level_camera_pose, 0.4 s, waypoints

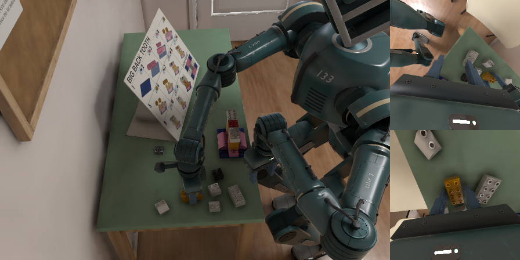R -41 952 570, 0 100 0, -18 0 98, 43. L 165 865 573, 0 100 0, -88 0 -47, 51. Base. Camera 1694, -2 76 65, 100 3 0
R490738393500600500482500598043 L541716393500600500412500453051 B500500500

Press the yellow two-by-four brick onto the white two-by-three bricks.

R490739392500600499482501598019
